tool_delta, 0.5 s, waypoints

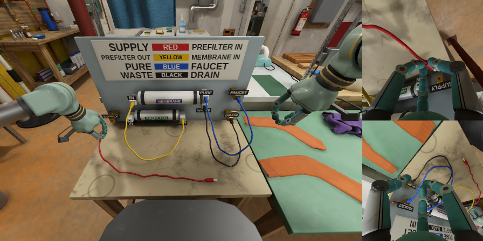R 315 287 335, -15 95 26, -97 -9 -22, 19, tips 0 -35 147, 7 4 147, -7 4 147. L -342 441 408, 9 96 26, -100 8 3, 4, tips 0 21 145, 4 -1 146, -6 -2 147. Base. Head 0 41. Camera 527, 0 66 75, 100 0 0

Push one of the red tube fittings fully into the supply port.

R500500500500500500499t500500500i499500500m501500500 L459503525505500514535t500471483i464519462m539520460 B500500500 E500500
